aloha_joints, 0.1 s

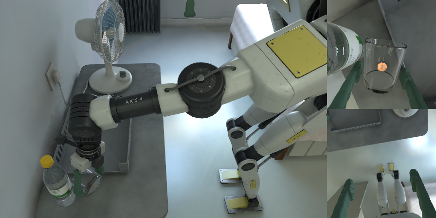R joints 167 0 -101 96 -73 48 -171, 433 23 470, 0 0 -100, 0 -100 0, 124. L joints 100 19 -68 23 -70 -23 53, 764 384 42, 17 3 -99, -52 -84 -12, 86. Torso joints 457. Camera 543 843 801, -3 -72 -69, -100 4 0
[1.742, 0.329, -1.180, 0.406, -1.221, -0.398, 0.929, 0.69, 2.907, -0.005, -1.758, 1.668, -1.272, 0.833, -2.992, 1.00, 0.457]

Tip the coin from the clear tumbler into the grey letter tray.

[1.743, 0.327, -1.181, 0.397, -1.219, -0.396, 0.923, 0.37, 2.907, -0.005, -1.758, 1.667, -1.272, 0.833, -2.992, 1.00, 0.457]
